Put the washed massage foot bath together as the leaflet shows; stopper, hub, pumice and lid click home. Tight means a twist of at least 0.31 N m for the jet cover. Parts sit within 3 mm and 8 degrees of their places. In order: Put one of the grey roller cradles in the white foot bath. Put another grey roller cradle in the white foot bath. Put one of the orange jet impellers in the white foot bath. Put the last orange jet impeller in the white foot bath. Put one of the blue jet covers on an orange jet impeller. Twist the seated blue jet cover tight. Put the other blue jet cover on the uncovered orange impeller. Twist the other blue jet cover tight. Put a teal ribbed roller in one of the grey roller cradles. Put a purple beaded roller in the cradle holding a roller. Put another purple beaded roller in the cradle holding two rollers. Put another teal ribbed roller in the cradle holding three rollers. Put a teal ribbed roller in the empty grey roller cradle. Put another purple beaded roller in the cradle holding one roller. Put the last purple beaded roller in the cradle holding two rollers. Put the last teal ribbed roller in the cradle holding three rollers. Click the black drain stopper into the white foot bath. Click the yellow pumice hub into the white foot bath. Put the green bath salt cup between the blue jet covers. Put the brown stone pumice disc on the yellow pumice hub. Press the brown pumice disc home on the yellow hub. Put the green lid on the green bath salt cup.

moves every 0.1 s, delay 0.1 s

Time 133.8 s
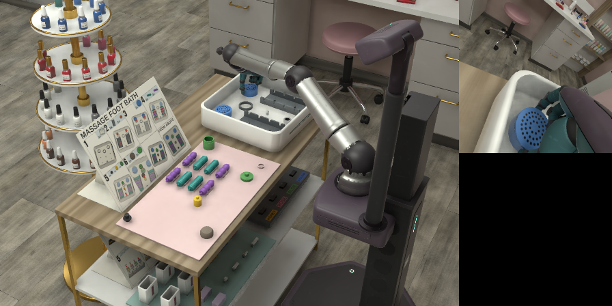C537 R524859832500600501574499567042t516508625i515585626m506545563r490543556l478542551e563797744

R502499498499485500500t499494500i500507500m500499502r500499502l500499501
R501500499499473500500t499495500i500504500m500499506r500499504l500499503
R501500499500457500500r500498507l501498506
R500500498500444500500t500499500m500500506r500499506
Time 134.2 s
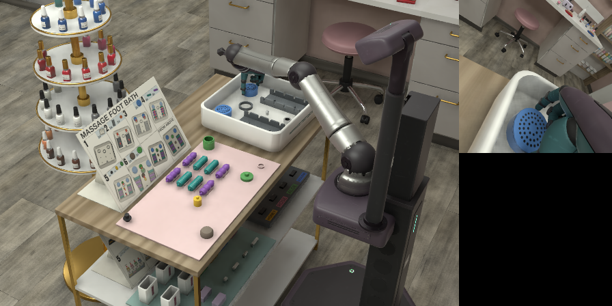C537 R524859833500600500564500577050t515502625i515591626m506544566r490542558l478541552e567792744

R500499497500435501500i500501500m500500505l500500502e559462502
R500499497500431501500t500501500m500500504r500500502l500500502
R500499497500432501500m500500503r500500502
R499498498501435501500r500500502l501499502e569513528
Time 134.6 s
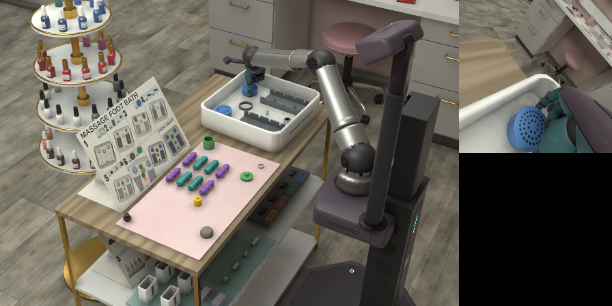C537 R524859832501600499504501600051t515501625i515592626m506544573r490540564l478540557e583780743

R499497499501437501500r500500502l501500502
R500496500501438502500
R501495502500438502500l500500501
R502496502500437503500
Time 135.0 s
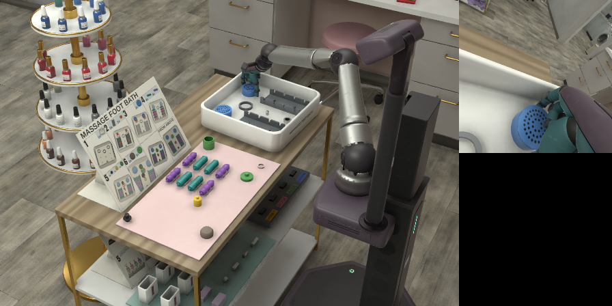C537 R524859832502600499438502579051t515502625i515592626m506544574r490540566l479539559e604786752

R502497501500439503500
R503499500499445503500
R502500499499455502500
R501500498499471501500
